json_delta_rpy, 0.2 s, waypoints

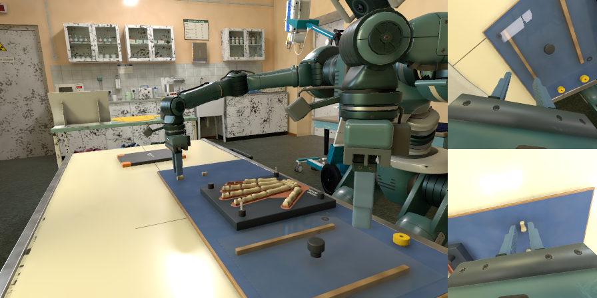R 588 -275 772, 0 0 -100, 4 -100 0, 23. L 488 384 869, 0 0 -100, -72 -69 0, 46. Base. Camera 783 657 1034, -35 -91 -21, -93 37 -4

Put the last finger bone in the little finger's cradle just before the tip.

{"right": {"position": {"x": 0.0, "y": 0.0, "z": -1.0}}, "left": {"position": {"x": -0.6, "y": 0.2, "z": 0.1}}, "base": {"forward": -0.3, "left": 0.1, "turn_left": 0.0}}
